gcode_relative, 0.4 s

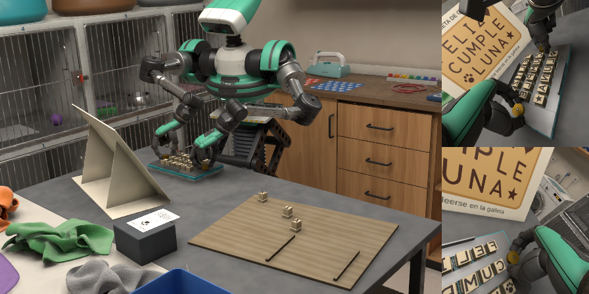R 564 -17 42, 8 -1 -100, 46 -88 4, 23, tips 12 28 124, 23 66 125, 6 65 125, -9 41 58, -22 40 52. L 599 178 45, -3 -8 -100, -60 80 -5, 23, tips 16 -30 124, 24 -67 125, 6 -67 125, -9 -41 58, -22 -41 53. Base. Camera 2006 1133 667, -80 -51 -32, -52 85 -6

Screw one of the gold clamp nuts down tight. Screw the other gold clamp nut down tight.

T1 G91 G1 X-0.7 Y-1.2 Z0.2 A0.5 B-0.1 C34.4 S34.1
T1 M100 (thumb) 1.7 -7.8 0.3
T1 M100 (index) 0.0 3.8 0.1
T1 M100 (middle) -0.3 6.4 0.6
T1 M100 (ring) 0.5 -1.6 2.9
T1 M100 (little) -0.2 0.0 2.9
T2 G91 G1 X-0.5 Y-0.9 Z-1.1 A0.3 B0.1 C34.5 S31.3
T2 M100 (thumb) 0.1 5.1 0.2
T2 M100 (index) -0.1 -5.2 0.1
T2 M100 (middle) 0.0 -5.3 0.3
